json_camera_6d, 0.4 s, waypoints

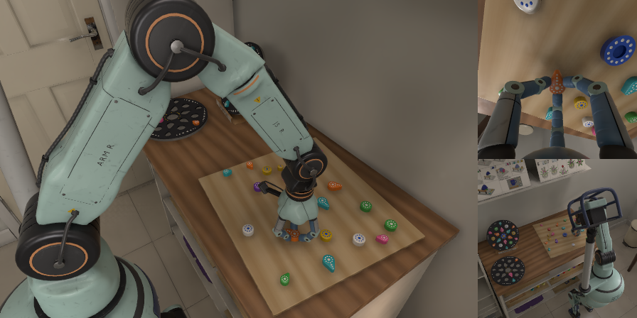R 138 183 807, 5 75 66, 90 -33 30, 21, tips 0 -19 146, 16 9 146, -16 9 145. Base. Camera 721, -5 -75 -66
{"arm": {"position": [0.138, 0.183, 0.807], "rotation": [-0.441, -0.580, 0.685, 0.896, -0.325, 0.301], "gripper": 0.021, "thumb": [0.000, -0.019, 0.146], "index": [0.016, 0.009, 0.146], "middle": [-0.016, 0.009, 0.145]}, "base": [0.000, 0.000, 0.000]}

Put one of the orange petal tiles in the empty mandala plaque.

{"arm": {"position": [0.097, 0.137, 0.839], "rotation": [-0.628, -0.493, 0.602, 0.777, -0.442, 0.448], "gripper": 0.006, "thumb": [0.000, 0.002, 0.134], "index": [-0.011, -0.007, 0.127], "middle": [0.009, -0.006, 0.128]}, "base": [0.000, 0.000, 0.000]}
